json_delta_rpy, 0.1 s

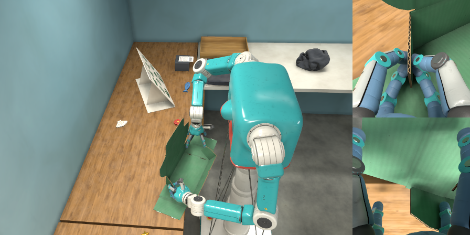R 279 -188 859, 0 0 -100, 71 71 0, 126, tips 0 -73 123, 73 0 123, 0 73 123, -73 0 123. L 389 139 861, 63 -69 -36, -40 -68 61, 0, tips 0 5 121, 9 0 121, 0 -8 122, -7 0 122. Base. Camera 249 984 2102, 9 -74 -67, -100 -8 -4

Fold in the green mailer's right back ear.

{"right": {"position": {"x": 10.8, "y": -4.9, "z": 0.1}, "rotation": {"roll": 0.0, "pitch": 0.1, "yaw": 2.1}}}
